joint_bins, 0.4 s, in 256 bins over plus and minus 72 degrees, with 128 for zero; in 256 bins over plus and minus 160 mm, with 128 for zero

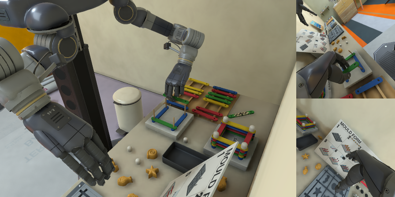R joints 99 74 -53 103 82 -91 -3, 371 -473 1053, 0 0 -100, 100 0 0, 96, tips 15 -12 123, 21 106 124, 4 106 125, -13 107 122, -28 104 102. L joints 35 61 -79 99 88 -77 -45, 387 15 889, 0 0 -100, 21 98 0, 14, tips 15 -32 125, 23 -62 126, 6 -61 125, -10 -40 65, -21 -39 58. Torso joints 546. Base. Camera 629 -660 1397, -38 72 -58, 90 43 -7

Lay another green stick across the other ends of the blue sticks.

128 128 128 128 128 128 128 255 128 128 128 128 128 128 128 128 128 128 128 128 128 128 128 127 126 126 126 126 129 125 33 128 128 128 128 128 128 128 128 128 128 128 128 128 128 128 128 128 128 128
